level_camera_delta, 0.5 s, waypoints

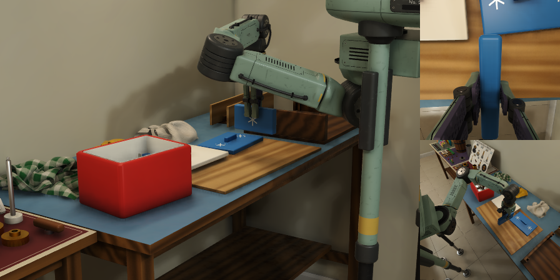R 126 439 2021, 0 100 1, 62 -1 79, 24. Base. Camera 596, 0 25 97, 100 2 0

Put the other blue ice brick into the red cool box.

R370450367499504500494 B500500500
